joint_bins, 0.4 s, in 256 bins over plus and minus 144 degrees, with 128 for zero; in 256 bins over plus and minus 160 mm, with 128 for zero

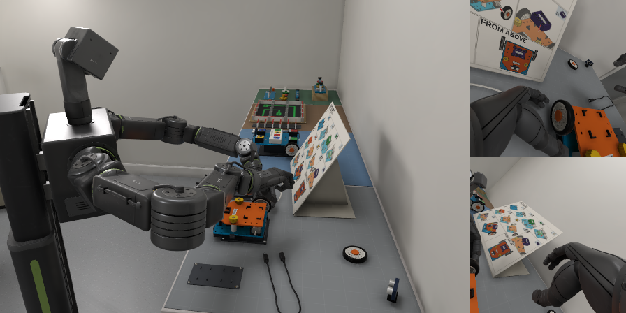R joints 110 70 -120 132 11 -49 91, 540 -218 146, 57 9 -82, 81 13 57, 44, tips 13 11 104, 20 68 106, 5 68 105, -8 34 55, -18 33 50. L joints 74 22 -86 71 124 -48 37, 542 -69 48, -60 -71 -37, -78 41 47, 76, tips 13 5 104, 20 -84 105, 5 -83 105, -8 -34 56, -18 -32 50. Torso joints 612. Base. Camera 88 -1062 645, 33 87 -38, 93 -36 -1

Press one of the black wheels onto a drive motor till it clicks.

128 128 128 128 128 128 128 141 128 128 128 128 128 128 128 128 128 128 128 128 128 128 128 128 127 127 128 128 130 129 240 128 128 128 128 128 128 128 128 128 128 128 128 128 128 128 128 128 128 128
